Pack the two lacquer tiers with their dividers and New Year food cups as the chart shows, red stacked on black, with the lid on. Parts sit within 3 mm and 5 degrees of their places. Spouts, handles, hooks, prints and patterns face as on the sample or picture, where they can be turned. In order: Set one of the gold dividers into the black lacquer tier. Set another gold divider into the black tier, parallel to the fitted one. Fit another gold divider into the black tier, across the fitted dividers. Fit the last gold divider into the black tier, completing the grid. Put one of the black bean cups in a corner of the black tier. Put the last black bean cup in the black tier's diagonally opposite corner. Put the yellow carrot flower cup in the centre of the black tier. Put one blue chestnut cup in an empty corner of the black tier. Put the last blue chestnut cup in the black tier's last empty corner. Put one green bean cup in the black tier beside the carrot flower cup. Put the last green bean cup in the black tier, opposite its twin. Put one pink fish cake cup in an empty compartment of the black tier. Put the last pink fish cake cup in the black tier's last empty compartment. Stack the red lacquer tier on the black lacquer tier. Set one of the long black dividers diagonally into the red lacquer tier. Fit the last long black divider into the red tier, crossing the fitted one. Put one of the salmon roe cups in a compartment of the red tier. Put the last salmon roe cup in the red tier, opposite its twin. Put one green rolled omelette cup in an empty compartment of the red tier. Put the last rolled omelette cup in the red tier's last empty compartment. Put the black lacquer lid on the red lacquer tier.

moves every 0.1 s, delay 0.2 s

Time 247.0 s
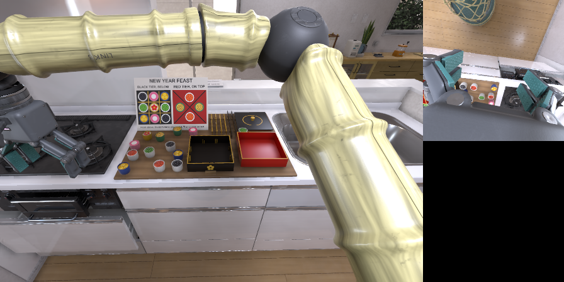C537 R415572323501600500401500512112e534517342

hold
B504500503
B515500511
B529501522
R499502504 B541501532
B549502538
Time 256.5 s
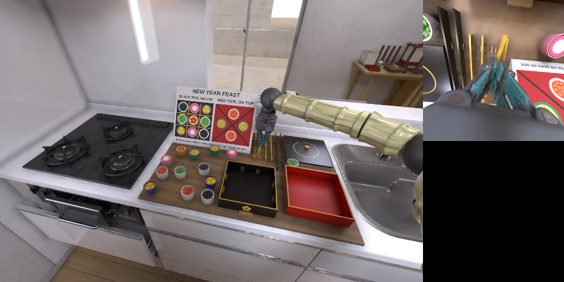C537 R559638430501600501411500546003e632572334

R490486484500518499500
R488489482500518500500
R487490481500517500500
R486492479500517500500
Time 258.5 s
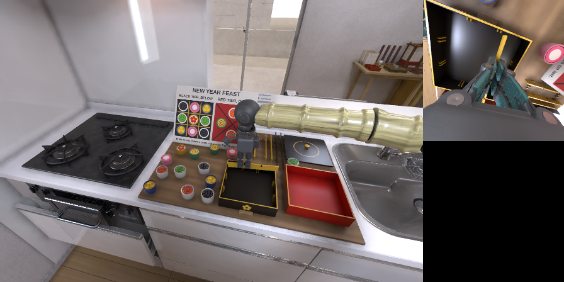C537 R531634388506600499519500598003e634563332

R500501500
hold
hold
R498503496500500499500
R496505493500500498500
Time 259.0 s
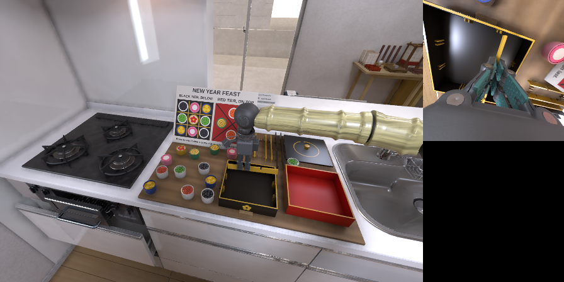C537 R531636388506600499521500598003e634564332

R496507494500500498500
R498508498500500498500
R498507500
R498505501500500502500
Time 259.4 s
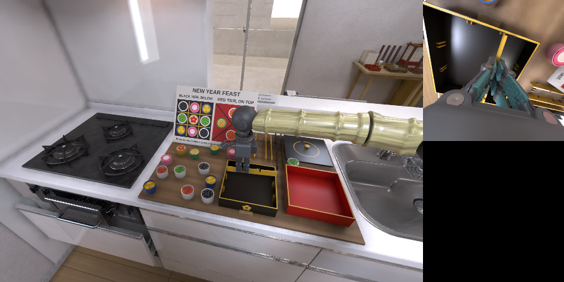C537 R530638386508600499521499598003e632565333

R499504500501500504500
R501504500501500505500
R501506500501500505500
R501508499501500504500
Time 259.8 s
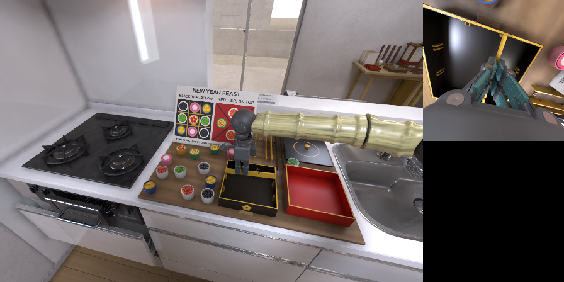C537 R530641386505600499521499598003e634567332

R500509499
R500509500
R500511501
R500512500500500500500e501511500
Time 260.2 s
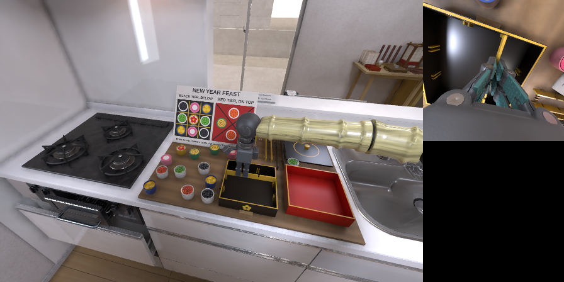C537 R530644386501600500521500598003e636569331

R500511500e499509501
R500510500e499505501
R499506500
R499504500
